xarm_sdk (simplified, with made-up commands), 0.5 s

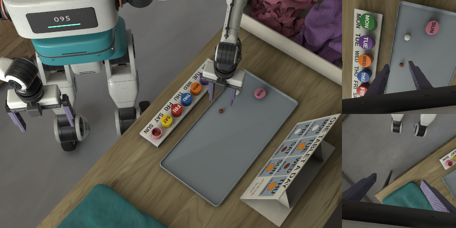R 465 -57 282, 0 0 -100, 0 100 0, 128. L 319 476 65, 0 0 -100, 43 90 0, 56. Base. Camera 1179 257 1562, -48 3 -88, 11 99 -3
right.set_servo_cartesian([464.8, -56.7, 282.4, 180.0, 0.0, -180.0])
right.set_gripper_position(850)
left.set_servo_cartesian([319.1, 475.5, 65.4, -179.9, 0.2, 154.5])
left.set_gripper_position(370)
base.move(0.0, 0.0, 0.0)

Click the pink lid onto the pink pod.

right.set_servo_cartesian([464.9, -56.7, 282.4, 180.0, 0.0, -180.0])
left.set_servo_cartesian([291.2, 588.6, 48.9, -180.2, 0.1, 154.5])
base.move(0.1, 0.1, 0.0)
